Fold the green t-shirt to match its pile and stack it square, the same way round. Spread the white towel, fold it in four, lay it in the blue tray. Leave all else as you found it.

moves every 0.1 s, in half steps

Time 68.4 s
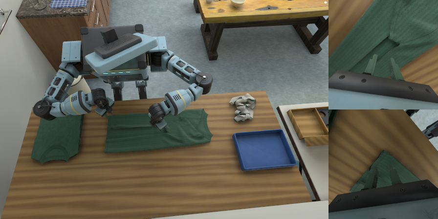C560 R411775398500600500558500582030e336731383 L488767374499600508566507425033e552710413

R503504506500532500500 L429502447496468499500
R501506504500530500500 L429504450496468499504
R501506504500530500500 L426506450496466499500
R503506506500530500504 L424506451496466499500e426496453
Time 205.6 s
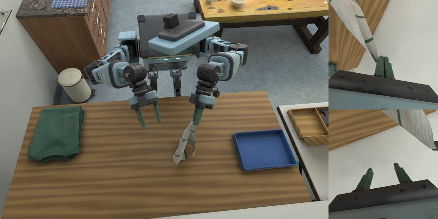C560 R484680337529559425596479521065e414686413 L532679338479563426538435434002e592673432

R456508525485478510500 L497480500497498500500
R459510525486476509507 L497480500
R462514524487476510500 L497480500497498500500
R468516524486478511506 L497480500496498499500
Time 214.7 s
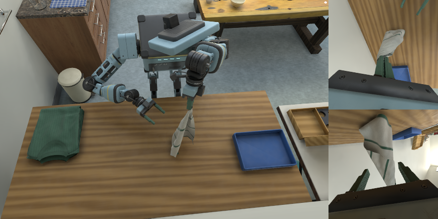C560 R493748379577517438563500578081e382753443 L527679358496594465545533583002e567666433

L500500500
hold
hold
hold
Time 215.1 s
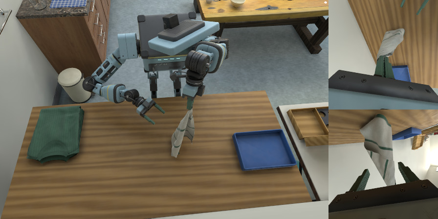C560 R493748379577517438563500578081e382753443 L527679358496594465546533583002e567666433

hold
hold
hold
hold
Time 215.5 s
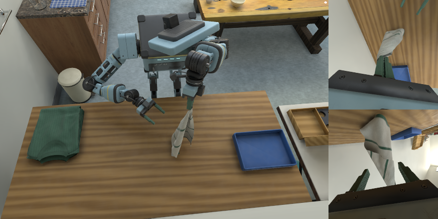C560 R493748379577517438563500578081e382753443 L527679358496594465546533583002e567666433

hold
hold
hold
hold
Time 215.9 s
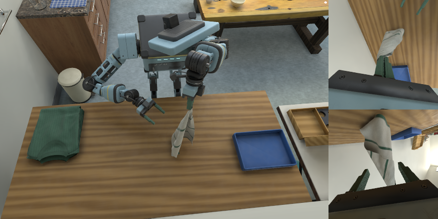C560 R493748379577517438563500578081e382753443 L527679358496594465546533583002e567666433

hold
hold
hold
hold
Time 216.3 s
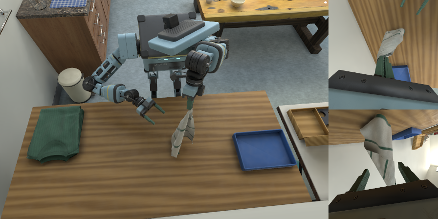C560 R493748379577517438563500578081e382753443 L527679358496594465546533583002e567666433

hold
hold
hold
hold
hold
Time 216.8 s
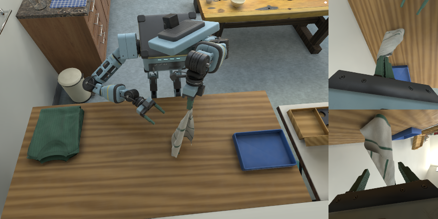C560 R493748379577517438563500578081e382753443 L527679358496594465546533583002e567666433

hold
hold
hold
hold
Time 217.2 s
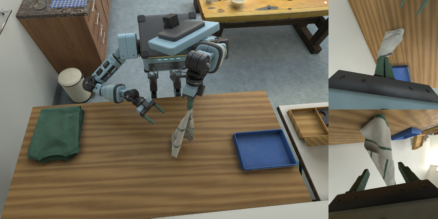C560 R493748379577517438563500578081e382753443 L527679358496594465546533583002e567666433

R499500501501500501497 L504502499500506497500
R494500503504500504500 L508508497499514496500
R492500503507502507500 L516514496499522493500
R490500504507502510500 L521518496498528490500e530502498
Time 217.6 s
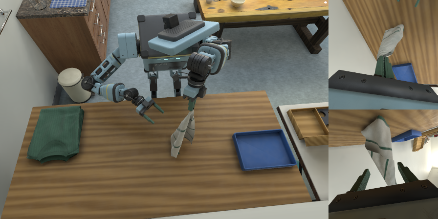C560 R492748380575522438563500577078e381751442 L530681357495594465557531576002e570666432

R489500503507502510500 L524522495500530489500e531502500
R489500503507502510500 L524522495500532489500
R490500504507502510497 L523524494498532487500
R490500504510502510500 L524528493498532487500
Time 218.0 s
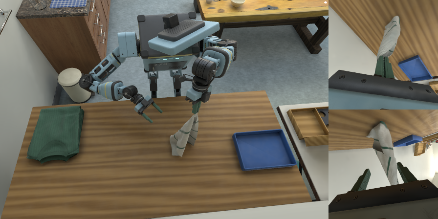C560 R490748380573530439564500577075e379746441 L534686356496594465574526562002e577668432

R493500504510502510500 L525528494500532489500
R494502503509502511500 L525528494500532489500
R497502503507502510500 L524530495497532489500
R497500503509502508500 L524532495497532489500
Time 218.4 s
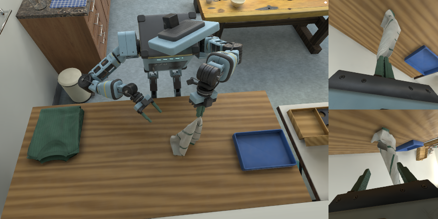C560 R488748381569540440566500575075e379743439 L540692355496594465589519541002e584671431

R497500503510504510497 L527532495498532490500
R499502501509504511500 L527536495498532490500
R500502503509502511500 L528538494498532490500e534516502
R500502503510502510500 L528542494498532490500
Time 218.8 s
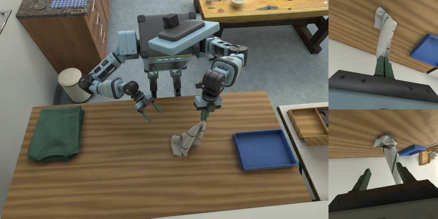C560 R488748381564549441568500574072e381741435 L546700353495593465598512517002e592676431

R499502501510502510500 L527542495497532489500
R500502500510502510496e510482482 L528544494497532489500
R501502501510504510500 L528546494498532490500
R500500503510504510500 L530548495498532490500
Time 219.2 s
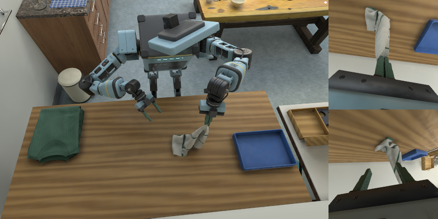C560 R488749382558559444569499572068e384738431 L553711352493593465599503489002e600681431

R500502503510502510500 L530548495497532492500
R501502501509502511497 L530548495497534492500
R501502501509502511500 L530548495497532489500
R499502501510504510500 L530550495497532489500e526522505
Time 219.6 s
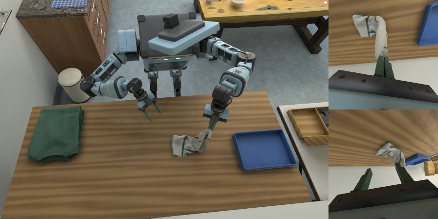C560 R488749382552568448571500571065e387736427 L559722351492593464593495465002e607688431

R499504501511504511500 L528550494497532492500e526524505
R501502501511504511496 L528550494497532492500e526528505
R503502500511504511500 L528550494496530490500e524526507
R503504500511504511500 L530554495496530490500
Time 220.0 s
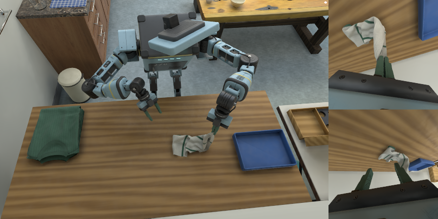C560 R488750382545575452573500568061e392734422 L565732350490593464583488446002e613693433

R503504500513504510500 L528552494496530493500
R504504499513504510497 L528550494496530493500
R504504499511506511500 L528554494497530492500
R504504499511506511500 L527554495494530492500
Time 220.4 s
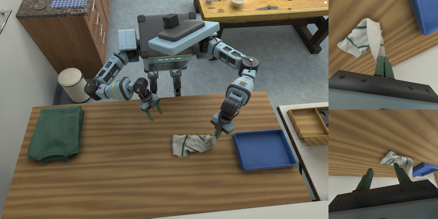C560 R489751382536584458576500565058e397732417 L572746348487592464565481427002e617701434

R506504497513504510500 L530552495494530492500
R507504499513504510496 L528550497496530493500e514522505
R507504499511504511500 L530552498497528492500e513520507
R506504497511504511500 L531552500494528492500e517522511
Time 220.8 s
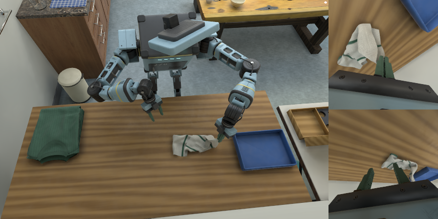C560 R490752381528590466578500563054e403730413 L579757347485592464546474415002e621706436

R508506497514504511500 L531552500494528494500e517528511
R508508497514504511496 L531552502496526496500
R508508497514504511500 L531550500494526494500
R508508497514504511500 L531546500494524494500
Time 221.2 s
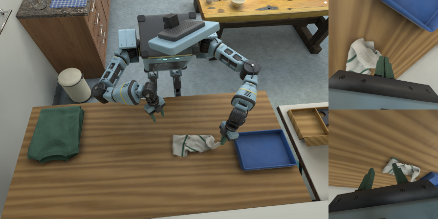C560 R492753381519595475580500560050e410728410 L586769347481591463527469409002e625713439

R508506497511502508500 L524534501496518496500
R506506497506502506500 L514522503496510499500
L507510501
R500500500 L500502500500502500500
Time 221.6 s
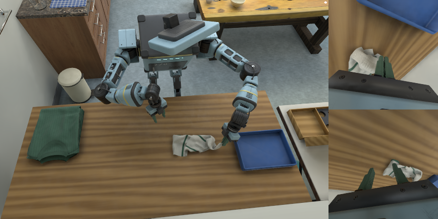C560 R493754380515597479581500559050e414727408 L589773348480591463520466408002e627716440

hold
hold
hold
R514502494503502500503
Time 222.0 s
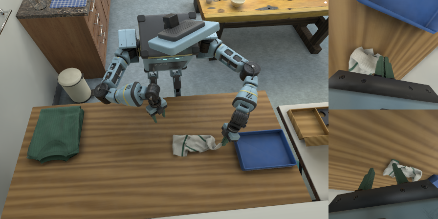C560 R493754380515597479581500559050e414727408 L588773348480591463520467408002e626716440

R528504486503504500509
R545506477501508501500
R560508470501510501507
R568510468501512501500
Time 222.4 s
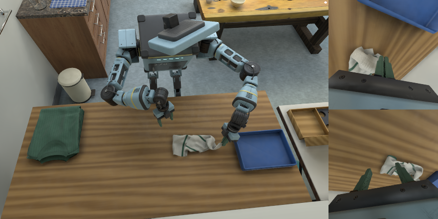C560 R505756375513597480584500554066e425727405 L588773348480591463520467408002e626716440

R568510468501512501507
R566508467500512500500
R566510467501512499507
R566510467503512500500
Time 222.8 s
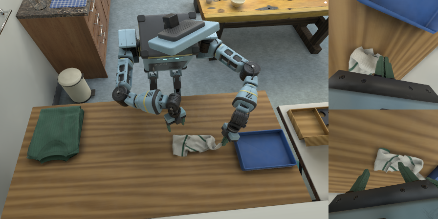C560 R519758367511597480589500546080e442725403 L588773348480591463520467408002e626716440

R567510465501512501507
R567508465501512501500
R563508470500510500500
R548508477500508500500
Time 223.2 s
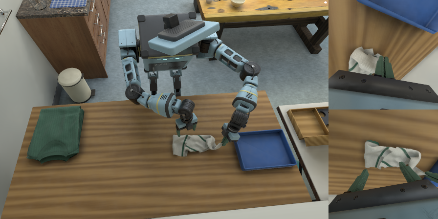C560 R533760360508598481592500538087e460723404 L588773348480591463520467408002e626716440

R530504484
R514500491499502499500 L500500500
R504500499499502499503
R500500500500500500500
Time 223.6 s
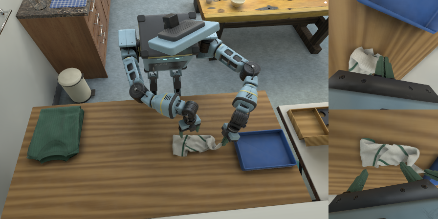C560 R536760359507598480593500536090e466721406 L588773348480591463520467408002e626716440

hold
R500500500
hold
hold
R483494503499498499497e473496493 L507498510503500500500
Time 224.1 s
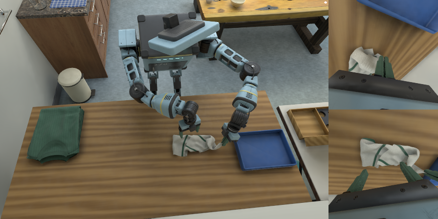C560 R536760359508598480593500537090e466721406 L589773348480591463520467408002e626716440

R466486506494496497493 L514498520504502499500
R445474508491494494500 L520494531507502496500
R429468512489490494495 L526494542510502496500
R420466511489490494500 L525494546511502497500
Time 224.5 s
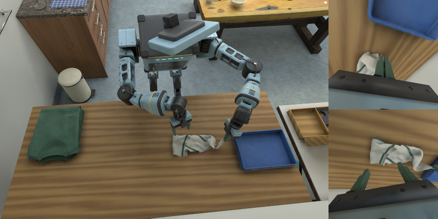C560 R525755361512596475591500541078e450722403 L593772354481593468518471406002e630715444

R420468511489490494495 L520494548511502497500
R420470511489490494500 L518494548513502496500e519484524
R418474512489490494496e401502512 L512494548513504496500
R418478512489490494500e404500518 L506494551510504496500
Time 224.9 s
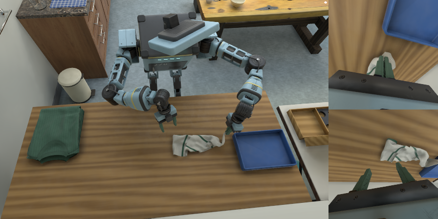C560 R504748364519592466587500549069e428723404 L597770366484596477515480403002e634713449

R418482509489488494500e406504525 L502496552510502496500
R417486511491488494500e407508532 L498498554513502496500
R417488511491486494496e409508539 L492498554513502496500
R417490511491486494500 L486496554511500497500
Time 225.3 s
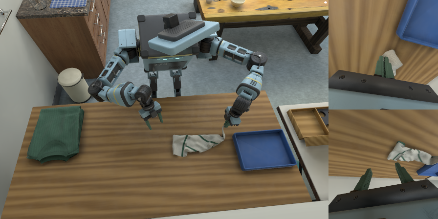C560 R486745366527588462581500558065e407725411 L596770378487598485513487402002e638711454

R415490509494486494500 L479496555511500497500
R417490511494486494500 L474496555511502497500
R417492511493486493495 L471498555510502496500
R415492509493486493500 L467498557510502496500
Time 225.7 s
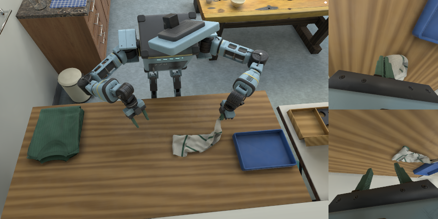C560 R467743368536585461575499566060e388726423 L590769391490599493512494401002e640710457

R415492509491484494500 L462498558511502497500
R417492508491484494500e436488574 L457498556510502498500e501492499
R418492504493486493500e441484574 L451500556507500501500e499490501
R422492502493488490500 L441500554503500503500
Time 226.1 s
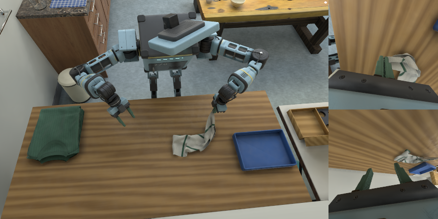C560 R451741370543581460567500574060e373724440 L581769402491600498512499401002e640709458

R426494504493490490500 L433500555
R432494504494490492500 L428498550500500503500
R436494502494490492500 L424500546501500504500
R439494502493490493500 L420500539501500504500
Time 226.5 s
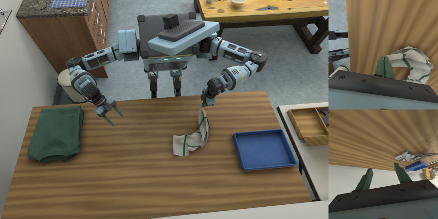C560 R435740371552575460561499579060e366721454 L565769413489599498512500401002e637709454

R443496503493490493500 L418500532500500506500e466490455
R443498503494490492500 L417500519
R443498503494490492500 L414500508499500504500
R445498505494492492500 L409500501497500509500
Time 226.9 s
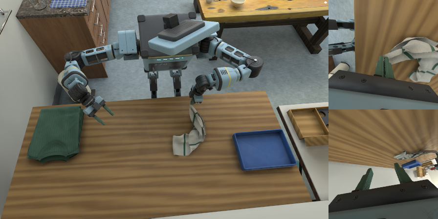C560 R421739372560569461555500584060e362718463 L544769418485599498512499401002e628707442

R448500508496492493500 L409500498496500510500
R451500508496494493500 L409500495494500509500e436496448
R453500508496494493500 L409500495496500507500e436496451
R459500508496494493500 L409500495496500507500e434500455
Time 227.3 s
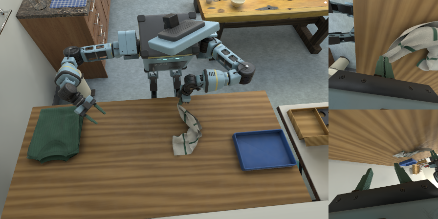C560 R410739373566565462550500586060e361714469 L524769417479598494512497401002e613707430

R466502506496494493500 L411500494496498510500e432504461
R476500505496494493500 L411500488493498510500e433504465
R484500504497496494500 L412500484490498510500e432504470
R489500503496496496500 L416496471489498509500
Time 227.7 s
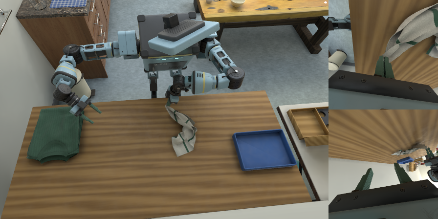C560 R405739374570560462547500588060e360713471 L504769414473596488514492401002e598708422

R493502504499496496500 L422498457487498507500
R494500503499496496500 L426496447487496507500
R493500501499496496500 L430496443490496507500
R496500501499498496500 L434496439489496509500
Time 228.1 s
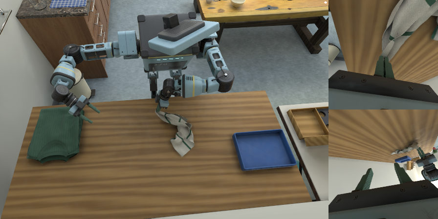C560 R403739375574557464544500590060e360713472 L488768402468593480517485403002e583710418

R499500501499498496500 L437496433486496509500e446504492
R500500500496496496500 L441496431485496507500e449500495
R500502500497496494500 L443494427483494506500e448502496
R501504501499498496500 L448494421482492507500e449506498
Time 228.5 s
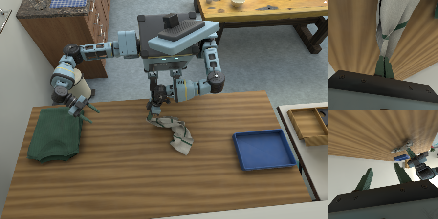C560 R403740375576554465542500591060e360713472 L474767386465588468522475406002e571711416

R504504501499498496500 L452494420482492507500e450510499
R506502500497496494500 L459492418482492507500e452510501
R506504500497496494500 L464494420483492506500e455506503
R503502500 L475494437487494504500
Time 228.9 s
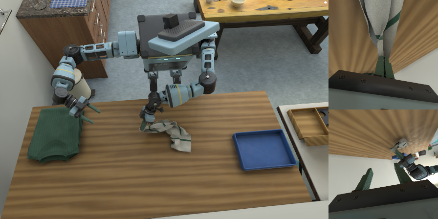C560 R404740375579551465540500592060e360714471 L465766369463582456529465411002e560713417

L488496461492498503500
L497498480
hold
hold
hold
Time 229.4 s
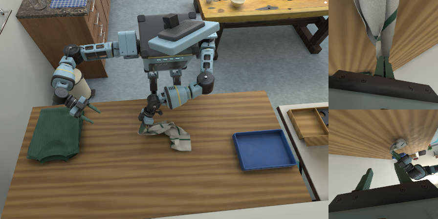C560 R404740375579551465540500592060e360714471 L464765366462580454530463412002e557713417

hold
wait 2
R504502501499500499500 L508486494497498500500
R510502504500500497497 L518470487494496500500
R514502508501502499500 L528450480490494499500
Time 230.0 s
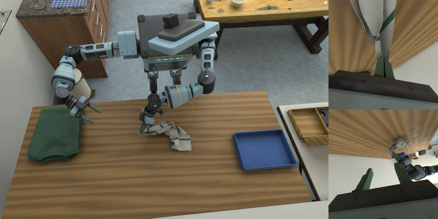C560 R405741376579550465540500592060e360713472 L466763365463580452530462413002e559712417

R518504510500504500500 L536436474487494499500
R521504510 L541428473487494499500
R524504510499502499500 L541428473489494497500e531454505
R524504510 L541428473489492497500
